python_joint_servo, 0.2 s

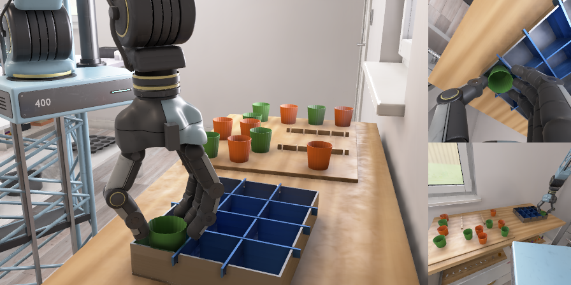R joints 13 34 1 109 1 37 -80, 676 -122 76, 1 2 -100, 39 92 2, 50, tips 0 -36 176, 30 32 178, 0 37 179, -30 32 178. Torso joints 545. Camera 1111 -466 356, -67 68 -29, 71 70 0
arm.servo_j([0.223, 0.592, 0.021, 1.901, 0.021, 0.647, -1.391])
arm.gripper.move(0.050)
arm.move_thumb(0.000, -0.036, 0.176)
arm.move_index(0.030, 0.032, 0.178)
arm.move_middle(0.000, 0.037, 0.179)
arm.move_ring(-0.030, 0.032, 0.178)
torso.move(0.545)

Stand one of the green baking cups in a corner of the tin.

arm.servo_j([0.223, 0.591, 0.020, 1.902, 0.020, 0.646, -1.390])
arm.gripper.move(0.051)
arm.move_thumb(0.000, -0.037, 0.176)
arm.move_index(0.030, 0.034, 0.178)
arm.move_middle(0.000, 0.038, 0.178)
arm.move_ring(-0.030, 0.033, 0.178)
